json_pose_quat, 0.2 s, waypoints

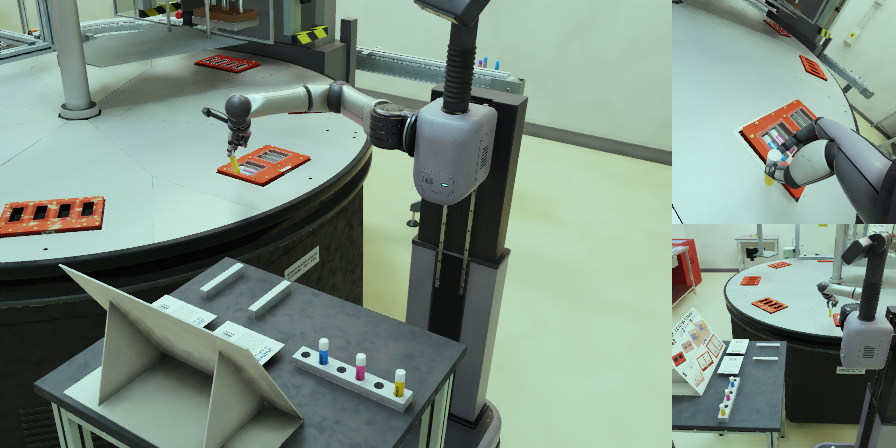R 87 -658 1024, 12 -29 -95, -97 -23 -5, 7, tips 12 25 104, 13 51 105, 6 37 56, -9 35 50. Base. Camera 1545 567 1791, -76 -45 -47, -52 85 3
{"arm": {"position": [0.087, -0.658, 1.024], "rotation": [0.078, 0.772, -0.614, 0.142], "gripper": 0.007, "thumb": [0.012, 0.025, 0.104], "index": [0.013, 0.051, 0.105], "middle": [0.006, 0.037, 0.056], "ring": [-0.009, 0.035, 0.050]}, "base": [0.000, 0.000, 0.000]}

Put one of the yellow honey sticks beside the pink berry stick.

{"arm": {"position": [-0.024, -0.673, 1.019], "rotation": [0.068, 0.708, -0.698, 0.079], "gripper": 0.000, "thumb": [0.013, 0.029, 0.103], "index": [0.014, 0.048, 0.104], "middle": [0.006, 0.037, 0.055], "ring": [-0.008, 0.035, 0.049]}, "base": [0.001, 0.000, 0.000]}
